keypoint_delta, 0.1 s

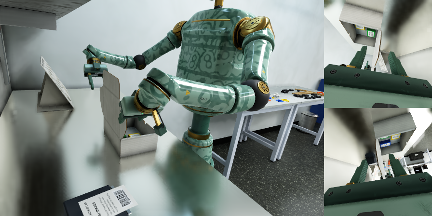R -286 242 933, 38 68 -63, 86 -1 50, 54. L -75 242 571, -37 67 64, -87 0 -50, 55. Base. Camera 1353, 3 33 94, 100 -10 0

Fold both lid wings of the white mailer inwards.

R501502497 L498503502 B500500500
